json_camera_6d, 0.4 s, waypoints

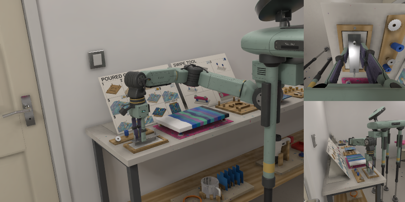R -46 150 1338, 8 96 26, -52 -18 83, 31. Base. Camera 539, -9 -96 -26
{"arm": {"position": [-0.046, 0.150, 1.338], "rotation": [-0.848, 0.208, -0.488, -0.524, -0.181, 0.832], "gripper": 0.031}, "base": [0.000, 0.000, 0.000]}

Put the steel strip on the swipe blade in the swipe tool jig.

{"arm": {"position": [-0.045, 0.159, 1.341], "rotation": [-0.848, 0.209, -0.488, -0.524, -0.181, 0.832], "gripper": 0.021}, "base": [0.000, 0.000, 0.000]}
